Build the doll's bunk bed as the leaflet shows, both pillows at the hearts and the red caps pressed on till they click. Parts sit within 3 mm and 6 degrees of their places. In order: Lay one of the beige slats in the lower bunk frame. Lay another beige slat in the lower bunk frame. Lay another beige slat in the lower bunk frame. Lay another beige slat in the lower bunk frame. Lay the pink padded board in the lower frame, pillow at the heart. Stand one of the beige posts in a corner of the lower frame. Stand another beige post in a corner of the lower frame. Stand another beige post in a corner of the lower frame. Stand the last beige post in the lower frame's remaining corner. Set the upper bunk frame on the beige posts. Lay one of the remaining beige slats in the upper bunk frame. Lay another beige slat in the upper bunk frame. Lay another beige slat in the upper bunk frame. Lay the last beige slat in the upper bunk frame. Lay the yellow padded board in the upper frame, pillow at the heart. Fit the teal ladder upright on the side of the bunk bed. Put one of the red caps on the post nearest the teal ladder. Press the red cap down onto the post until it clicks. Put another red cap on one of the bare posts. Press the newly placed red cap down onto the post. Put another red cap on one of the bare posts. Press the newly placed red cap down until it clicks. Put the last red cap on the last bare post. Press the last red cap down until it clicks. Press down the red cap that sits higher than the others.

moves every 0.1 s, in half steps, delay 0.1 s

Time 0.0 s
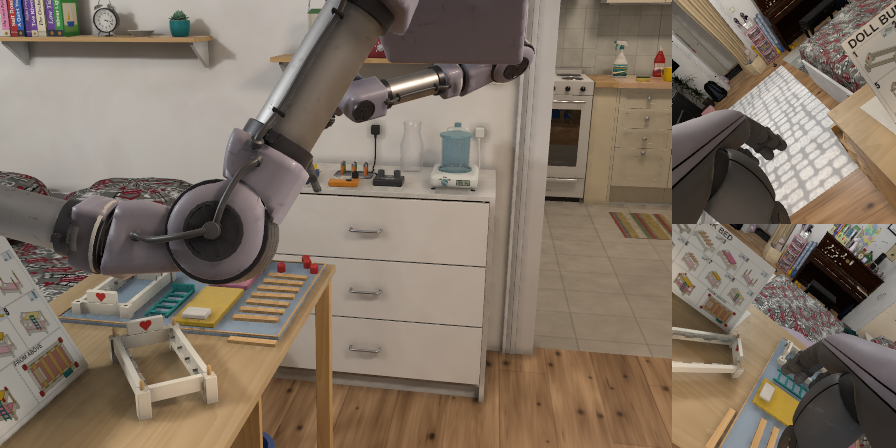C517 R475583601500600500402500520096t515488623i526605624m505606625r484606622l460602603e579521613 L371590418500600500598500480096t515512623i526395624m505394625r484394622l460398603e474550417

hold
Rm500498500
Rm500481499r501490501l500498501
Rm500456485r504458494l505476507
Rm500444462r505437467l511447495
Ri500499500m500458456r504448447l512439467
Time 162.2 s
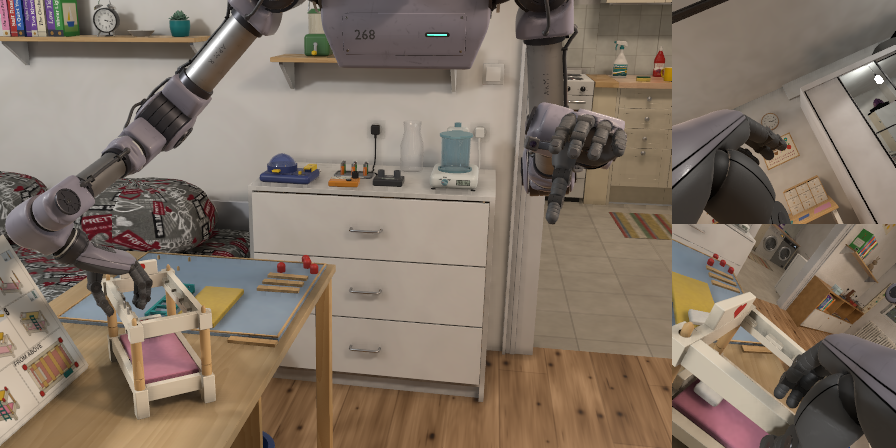C517 R403629562514599506585485551035t515521624i523572625m505572625r487572621l467571610e417552604 L566549465458554427509583556096t515512623i526395624m505394625r484394622l460398603e598573588

hold
hold
R500484500
R500468500
R499460502
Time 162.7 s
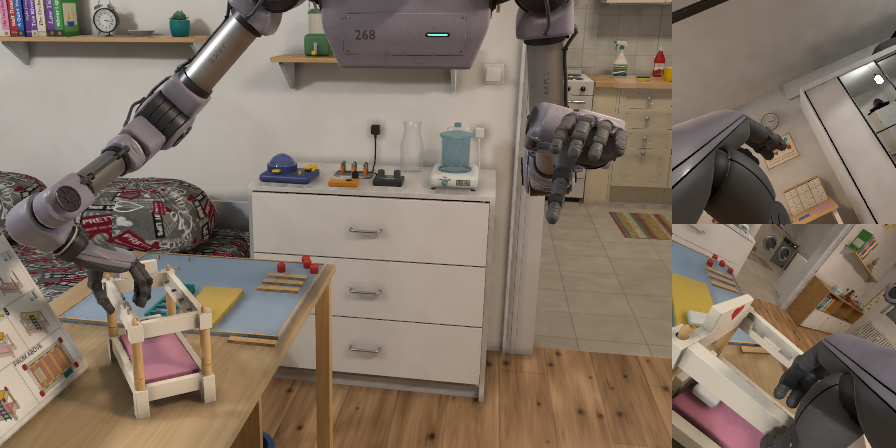C517 R403627562514599506585485551035t515522624i523572625m505572625r487572621l467572610e417551604 L566549465458554427509583556096t515512623i526395624m505394625r484394622l460398603e598573588

R500464500
R500476500
hold
hold
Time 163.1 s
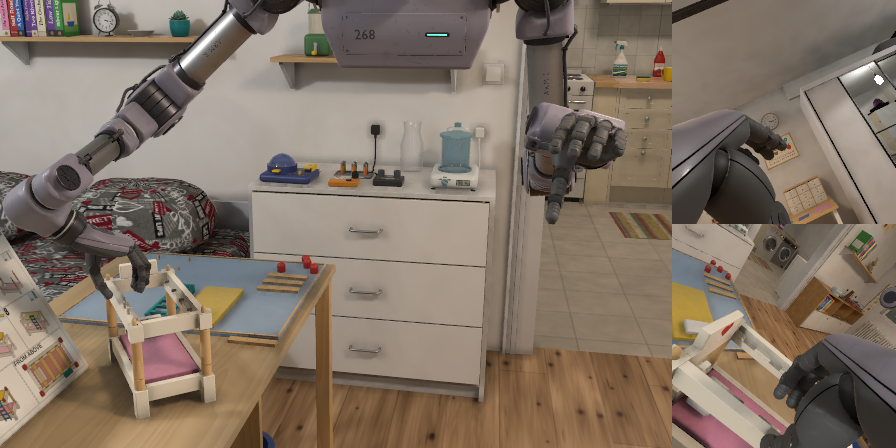C517 R403620562514599506585485551035t515522624i523572625m505572625r487572621l467572610e412546608 L566549465458554427509583556096t515512623i526395624m505394625r484394622l460398603e598573588

hold
Rt500499500i500502500m500499500
Rt500492501i501510502m500492496r500494498l500499500
Rt500480502i502522502m500478479r501481487l503486495
Rt500472500i503528500m500473459r502470467l506470481
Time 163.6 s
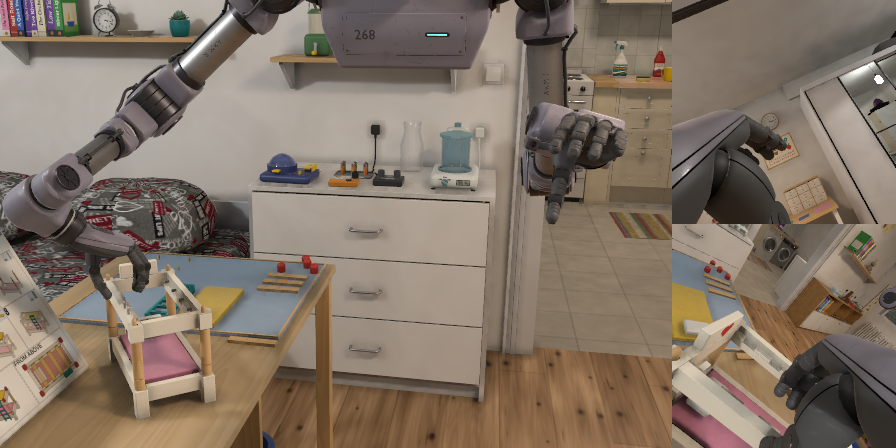C517 R403620562514599506585485551039t515518625i523578627m505567623r487569620l467571609e412546608 L566549465458554427509583556096t515512623i526395624m505394625r484394622l460398603e598573588

Rt500474497i502523497m500481459r501474453l506469463
Rr500488460l503480459
Rt500493498m500500488r500497481
Rm500500495r500499494
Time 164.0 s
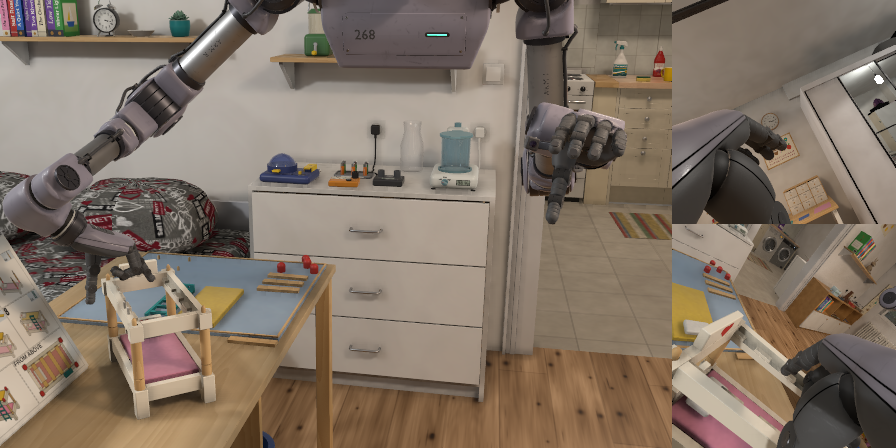C517 R403620562514599506585485551070t515489623i526605625m505543578r489540569l473536565e412546608 L566549465458554427509583556096t515512623i526395624m505394625r484394622l460398603e598573588

Rm500501497r500500497l500500495
R500488500t500507501i500497501l500501496
R500468500t500510501i499493501
R497446501t500511501i499490501
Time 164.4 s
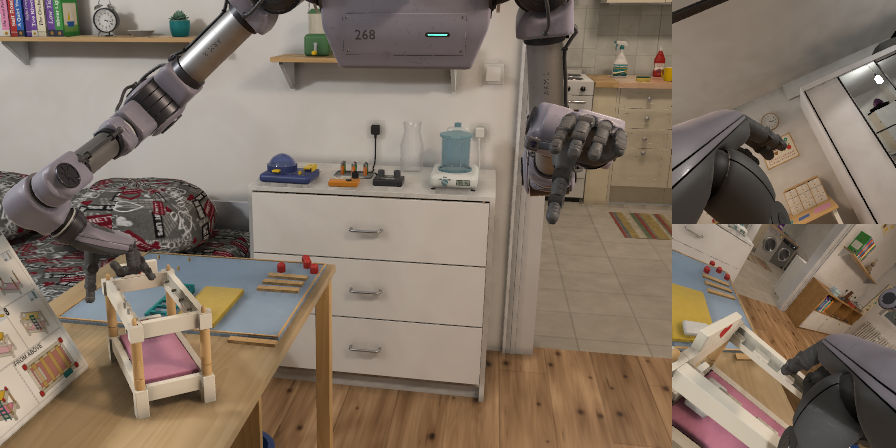C517 R403618562514599506585485551064t515494624i526602626m505544575r489540567l473537560e410543609 L566549465458554427509583556096t515512623i526395624m505394625r484394622l460398603e598573588

R497434501t500510500i499490500
R500436500t500509495i499490498
R503446499t500510490i499490493
R503464499t500510486i499490489
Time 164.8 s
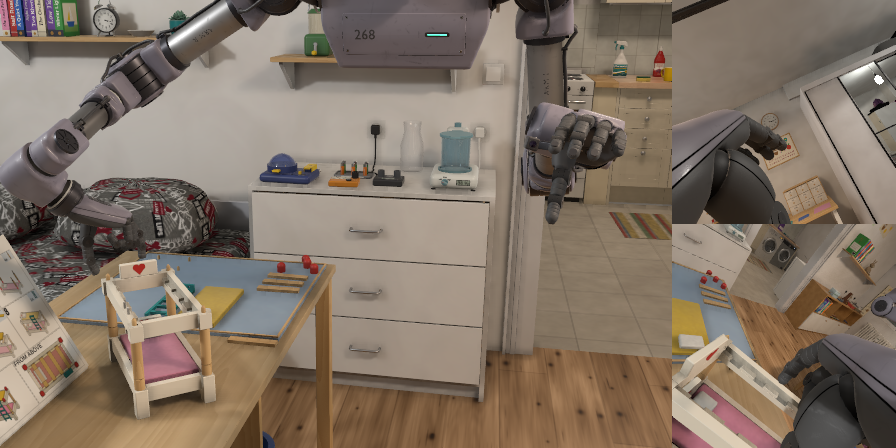C517 R403605562513599506585486551043t515508620i524587624m505544575r489540567l473537559e401529613 L566549465458554427509583556096t515512623i526395624m505394625r484394622l460398603e598573588

R500484500t500510488i499490486
Rt500510493i499491490
Rt500511497i499490495
Rt500507499i499491499
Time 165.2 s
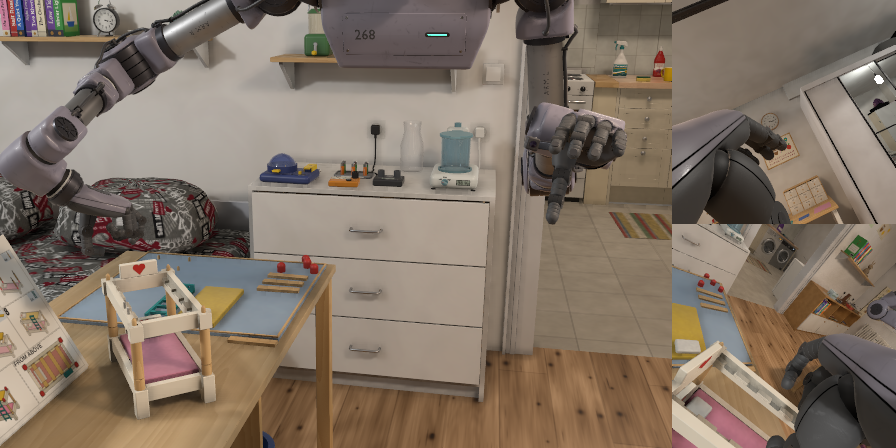C517 R403603562514599506585485551026t515518609i524576610m505544575r489540567l473537559e400527613 L566549465458554427509583556096t515512623i526395624m505394625r484394622l460398603e598573588

Rt500505500i499495500
Ri500497500 B499501495
B497504485
B495508472
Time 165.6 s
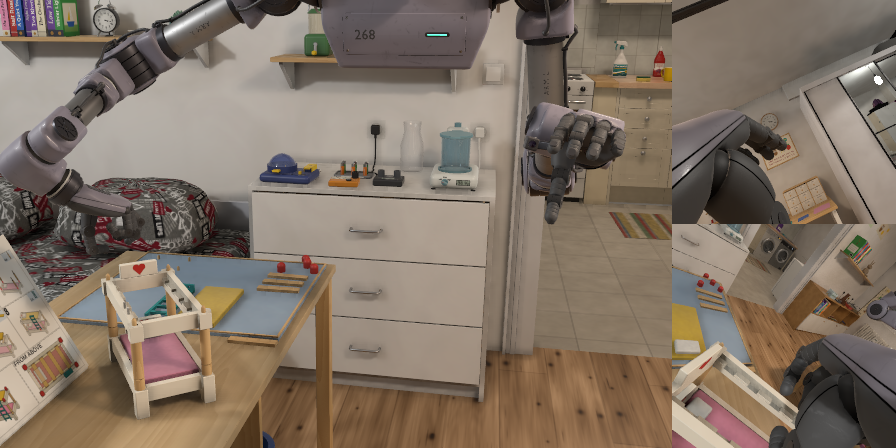C517 R403603563514599505585485550016t515525609i523569610m505544575r489540567l473537559e400527613 L565549465458554427510583555096t515512623i526395624m505394625r484394622l460398603e598573588

Rt501499499i500497499m500500499r500500499 B492512459
Rt500497500i500499500 B490515447
Rt500499500 B489518436
Ri500502500 B488520430
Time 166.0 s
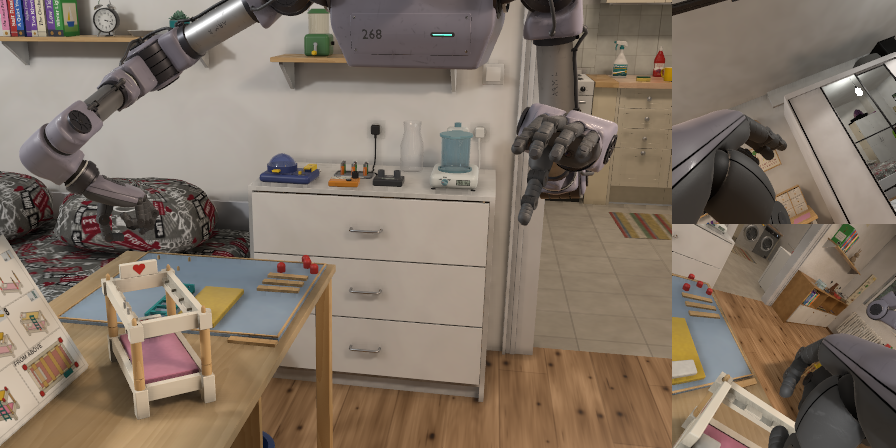C517 R407603586515599503592485537017t516523609i523567609m505544574r489540566l473537559e412527636 L553550464447554435518583553096t515512623i526395624m505394625r484394622l460398603e603573580

Rt500502500i500501500 B487522423
B487523420
B487523421
B488522423
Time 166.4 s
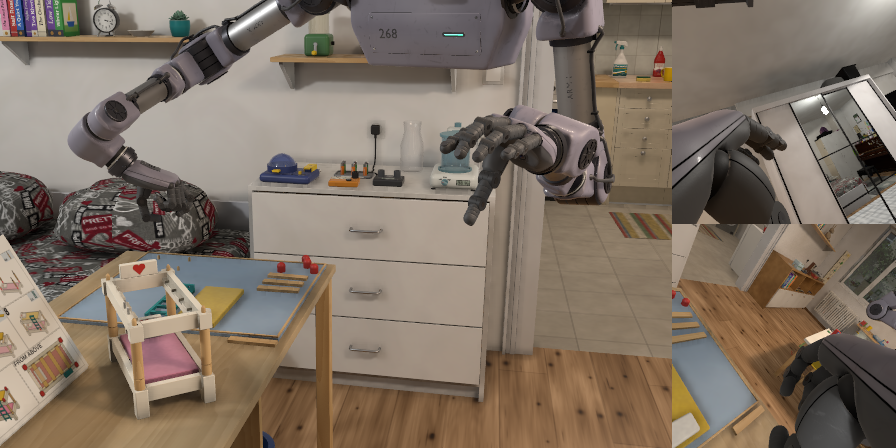C517 R417603613515599500597485518016t516525609i523568609m505544574r489540566l473537559e428527658 L536550465435554446528583549096t515512623i526395624m505394625r484394622l460398603e607573571

B488520428
B489518435
B490516445
B492513455
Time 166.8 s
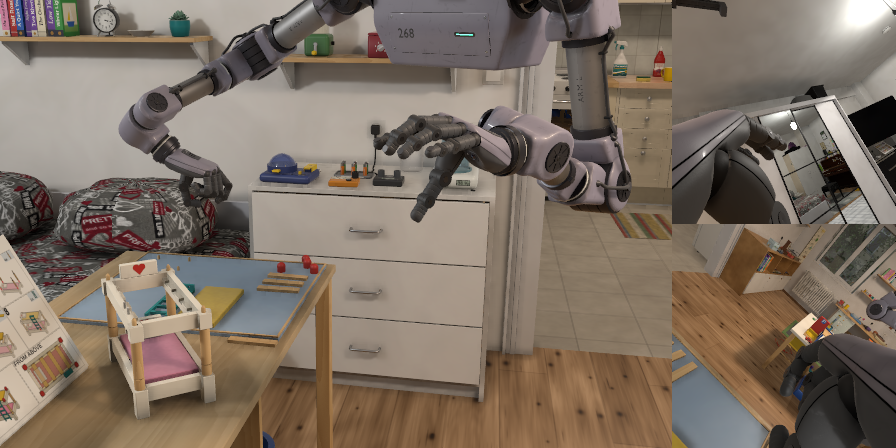C517 R432603639515599497599485498016t516525609i523568609m505544574r489540566l473537559e454526681 L519549470426554460538583542096t515512623i526395624m505394625r484394622l460398603e611573559

B495509468
B497505482
hold
hold
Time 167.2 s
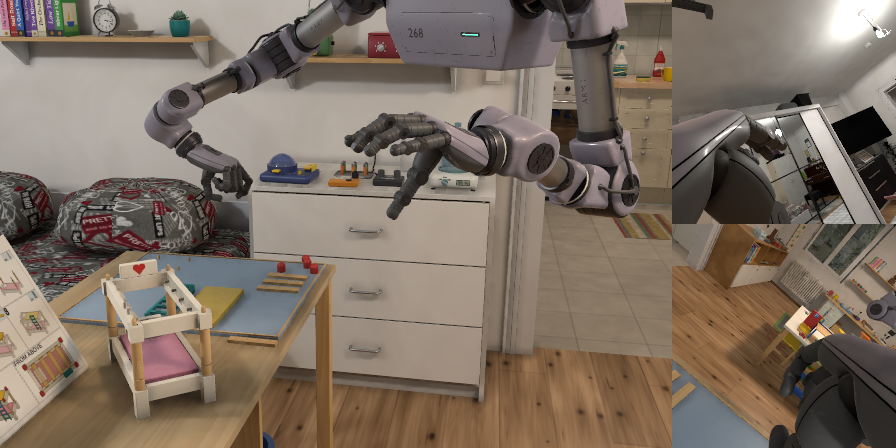C517 R440603648514599496598485490016t516525609i523568609m505544574r489540566l473537559e468527690 L513549472423554466541583539096t515512623i526395624m505394625r484394622l460398603e612573553

hold
hold
hold
R504510505500510500500
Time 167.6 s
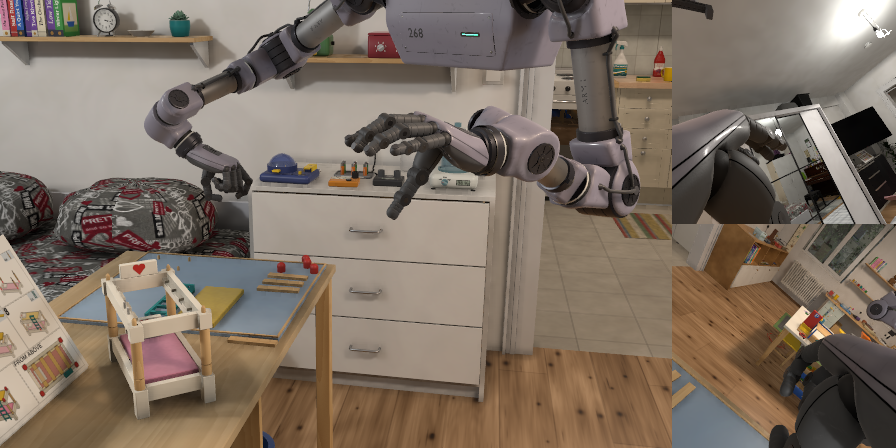C517 R440603648515599496598485490016t516525609i523568609m505544574r489540566l473537559e468527690 L513549472423554466541583539096t515512623i526395624m505394625r484394622l460398603e612573553

R509522511502520501500
R513532516503530502500
R516536516503534502500
R517538518503536502500
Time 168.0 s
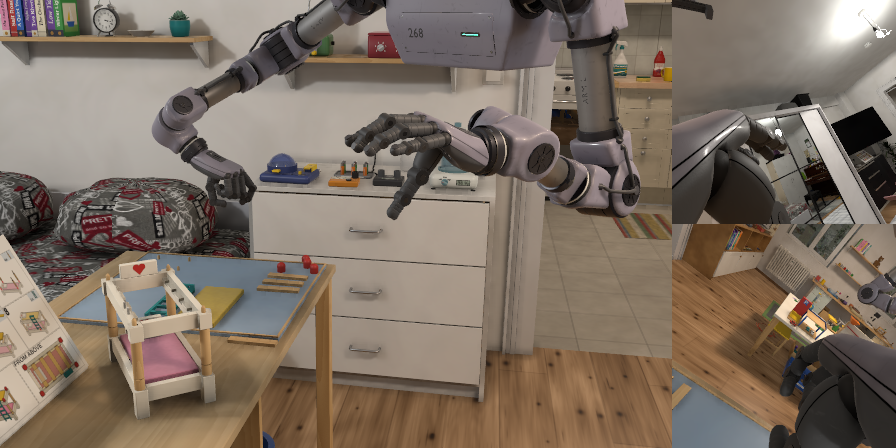C517 R442609650513599496595486472016t516525609i523568609m505544574r489540566l473537559e469523693 L513549472423554466541583539096t515512623i526395624m505394625r484394622l460398603e612573552

R517540518502536501500
R517540518502536501500
R517538518502536501500
R517538518503536502500
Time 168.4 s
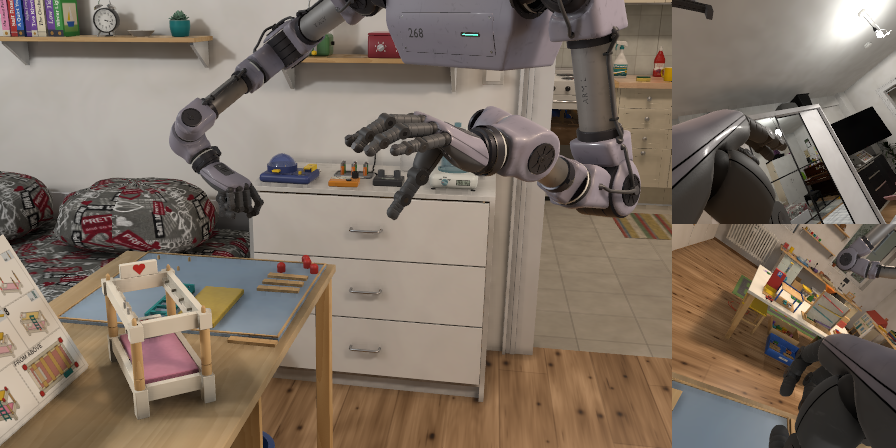C517 R445617654511599494584488448016t516525609i523568609m505544574r489540566l473537559e471521696 L513549472423554466541583539096t515512623i526395624m505394625r484394622l460398603e612573552

R517538518503536502500
R518538517503536502500
R517538518503534502500
R517538518503534502500
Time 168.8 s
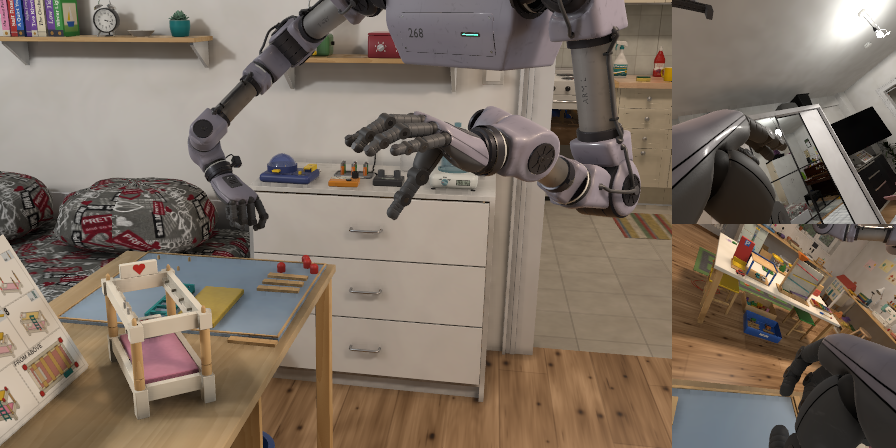C517 R449625658508600495568491428016t516525609i523568609m505544574r489540566l473537559e475520698 L513549472423554466541583539096t515512623i526395624m505394625r484394622l460398603e612573552

R517540518502536501500
R517540518502538501500
R518540517503536502500
R518540517503536502500
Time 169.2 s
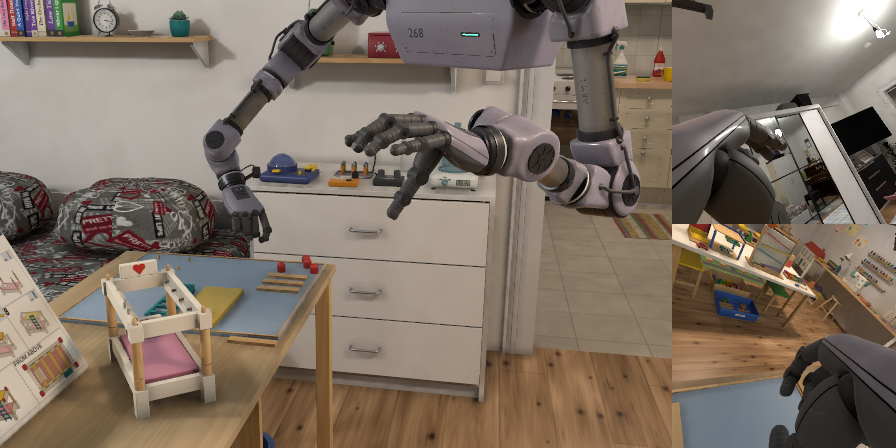C517 R452634662506600495547493412016t516525609i523568609m505544574r489540566l473537559e480523700 L513549472423554466541583539096t515512623i526395624m505394625r484394622l460398603e612573552

R518538517503536502500
R517538518503536502500
R515538517503536502500
R518540517503536502500
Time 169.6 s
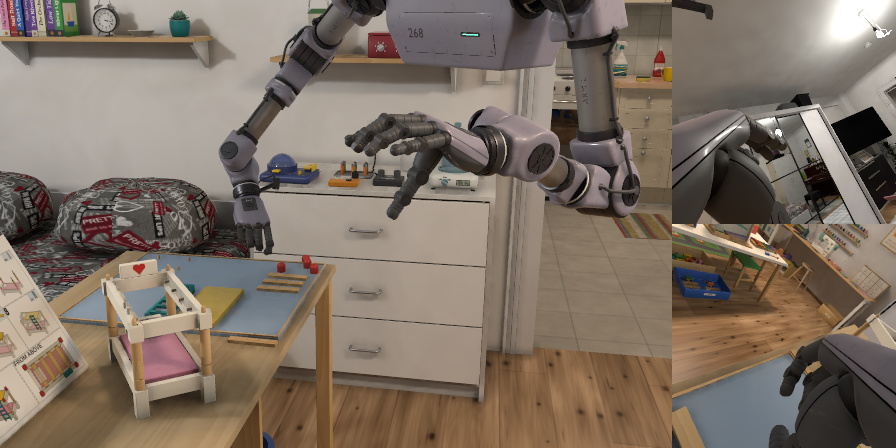C517 R455642665504600496523495403016t516525609i523568609m505544574r489540566l473537559e486527701 L513549472423554466541583539096t515512623i526395624m505394625r484394622l460398603e612573552

R518538517503534502500
R518538517503534502500
R515538517503536502500
R517540518504536501500
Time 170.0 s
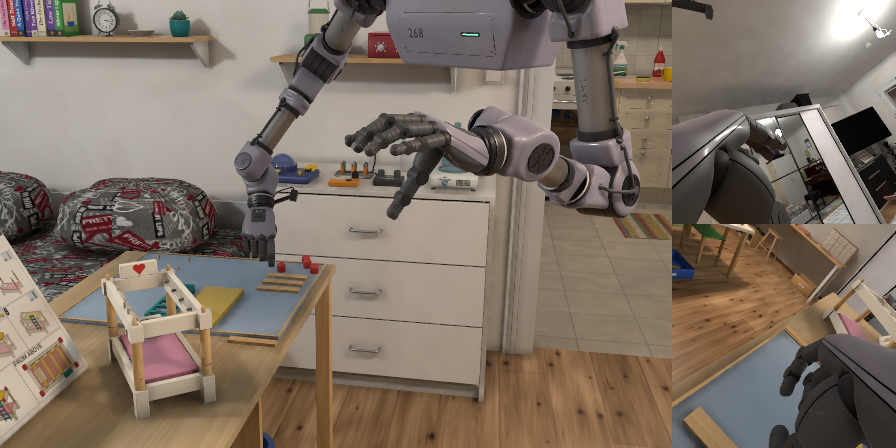C517 R459650669502600498498498400016t516525609i523568609m505544574r489540566l473537559e493531701 L513549472423554466541583539096t515512623i526395624m505394625r484394622l460398603e612573552

R516540516503536502500
R516538516503534502500
R516534516503532502500
R513530513503528502500
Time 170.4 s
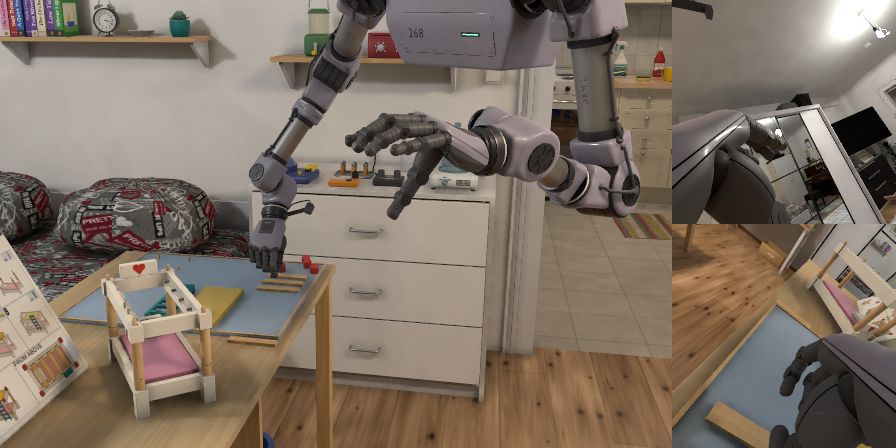C517 R462657672501600499476500403016t516525609i523568609m505544574r489540566l473537559e498536700 L513549472423554466541583539096t515512623i526395624m505394625r484394622l460398603e612573552

R511524509502522501500
R506512506
R501504503500504500500
hold
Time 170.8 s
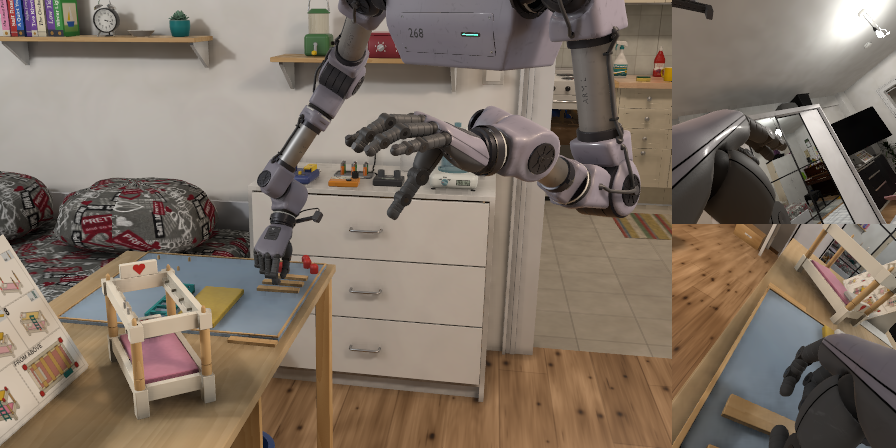C517 R463661674500600500464500407016t516525609i523568609m505544574r489540566l473537559e502539699 L513549472423554466541583539096t515512623i526395624m505394625r484394622l460398603e612573552

hold
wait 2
R498498499
hold
R498500499
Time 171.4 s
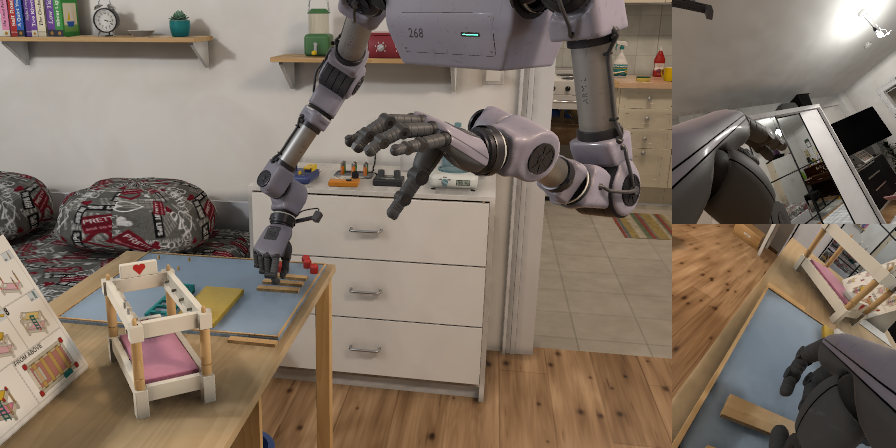C517 R463661674500600500463500407016t516525609i523568609m505544574r489540566l473537559e502539699 L513549472423554466541583539096t515512623i526395624m505394625r484394622l460398603e612573552

hold
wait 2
R499516502502500501500
R502532501
R501530496
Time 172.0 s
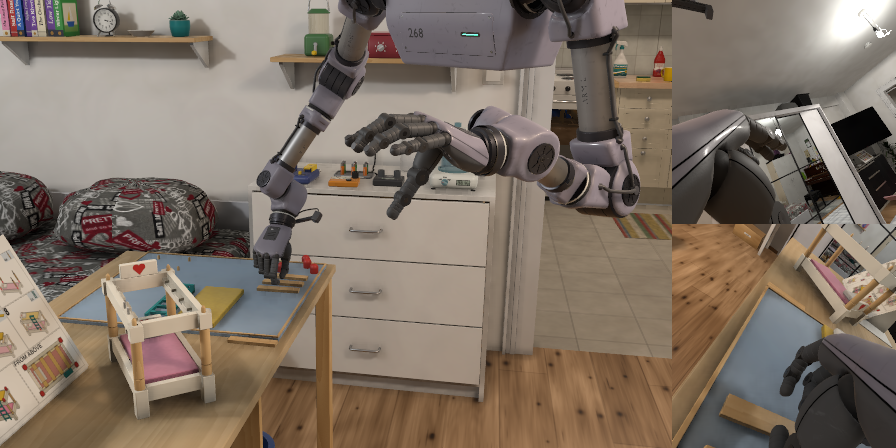C517 R463662674500600501463501407016t516525609i523568609m505544574r489540566l473537559e502540698 L513549472423554466541583539096t515512623i526395624m505394625r484394622l460398603e612573552

R500516493
R497506491
R498502489
R499502487
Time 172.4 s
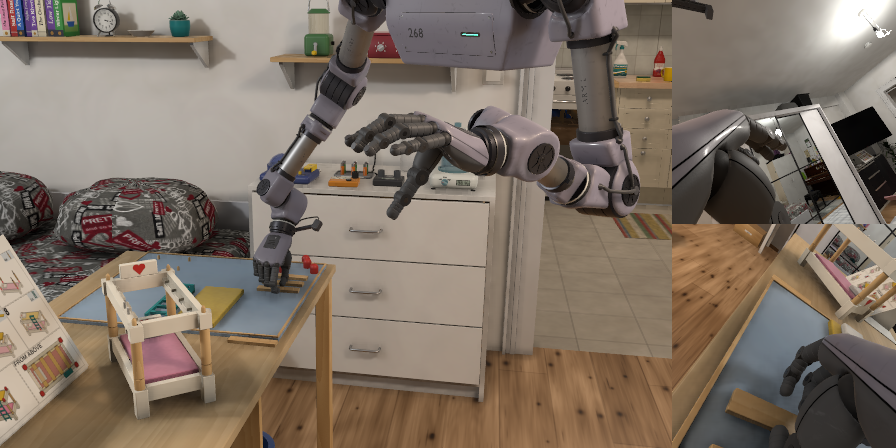C517 R463666672500600501463501407016t516525609i523568609m505544574r489540566l473537559e503545694 L513549472423554466541583539096t515512623i526395624m505394625r484394622l460398603e612573553

R499504490
R498508492
R499508494
hold
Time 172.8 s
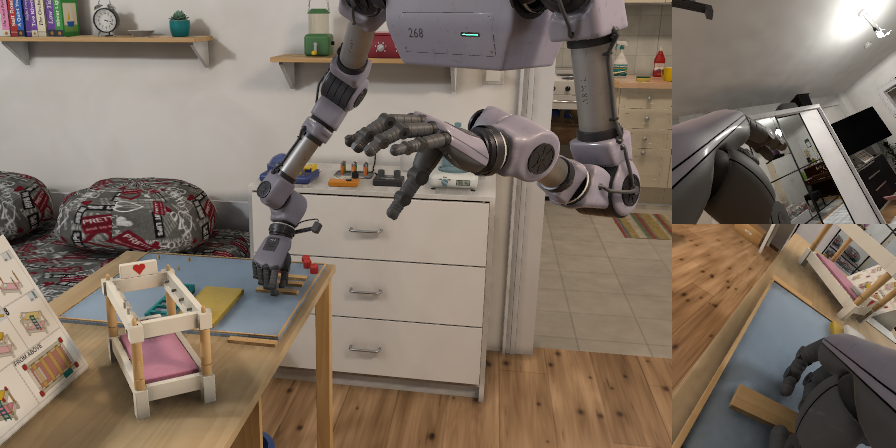C517 R463667671500600501463501407016t516525609i523568609m505544574r489540566l473537559e504546693 L513549472423554466541583539096t515512623i526395624m505394625r484394622l460398603e612573552

R500502500
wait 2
Rt500503500i500497500
Rt500504500i500496500
Ri500496500
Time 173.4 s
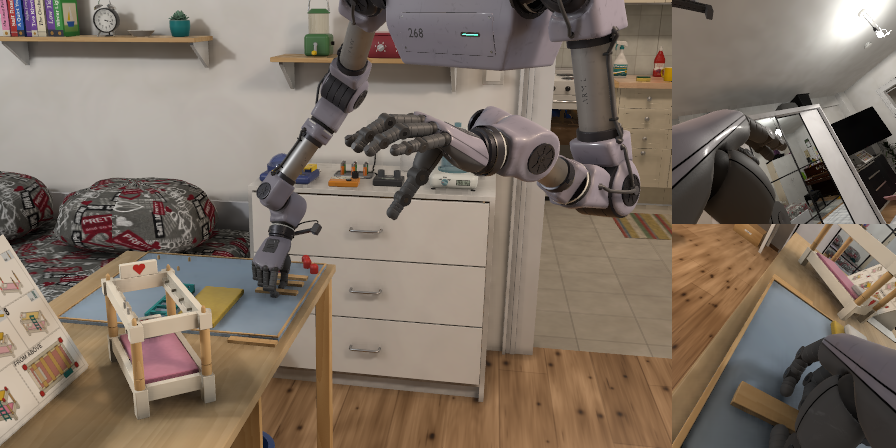C517 R463668670500600501463501407013t516527608i523565609m505544574r489540566l473537559e504546693 L513549472423554466541583539096t515512623i526395624m505394625r484394622l460398603e612573552

Rt500503500i500496500
Ri500496500
Rt500502500i500496500
Rt500498500i500500501
